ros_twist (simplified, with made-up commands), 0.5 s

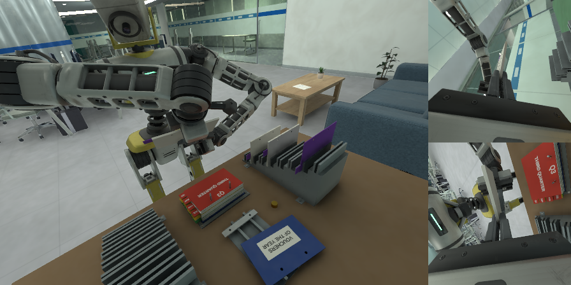R 384 -37 311, -69 18 -70, 68 -14 -72, 4. L 327 -32 256, 32 -83 47, 68 -15 -72, 4. Base. Camera 795 -216 544, -71 45 -54, 59 80 -11

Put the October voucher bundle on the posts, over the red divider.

right_twist: {linear: {x: 0.000, y: 0.000, z: 0.000}, angular: {x: 0.00, y: 0.00, z: 0.00}}
right_gripper: {position: 0.030}
left_twist: {linear: {x: -0.013, y: 0.004, z: -0.016}, angular: {x: 0.00, y: 0.05, z: 0.02}}
left_gripper: {position: 0.000}
cmd_vel: {linear: {x: 0.000, y: 0.000}, angular: {z: 0.000}}
